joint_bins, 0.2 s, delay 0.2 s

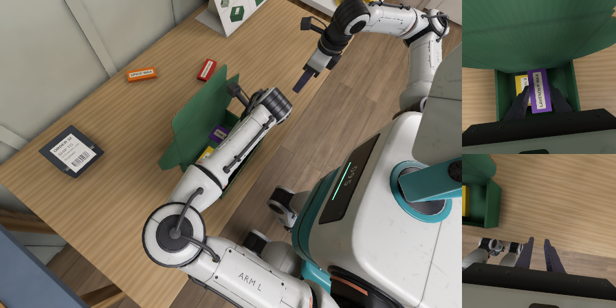R joints 96 78 -77 130 98 -100 52, 349 -319 160, 11 0 -99, 0 -100 0, 28. L joints 99 9 -92 104 79 -90 96, 439 -24 124, 34 2 -94, 2 -100 -1, 49. Torso joints 285. Base. Camera 299 260 743, 15 -37 -92, -82 -56 9

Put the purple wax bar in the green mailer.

128 128 128 128 128 128 128 55 128 126 128 126 128 128 128 86 128 128 128 128
